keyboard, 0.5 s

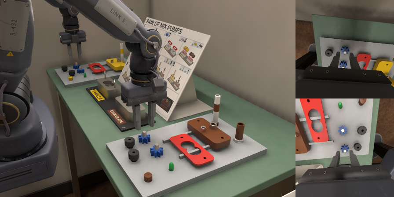R -13 382 660, 0 100 0, -89 -1 -46, 30. L -350 383 1295, 0 100 -1, 88 0 48, 30. Base. Camera 439, 0 42 91, 100 1 0

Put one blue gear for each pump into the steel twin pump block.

R> a1 f1 L> a1 e1
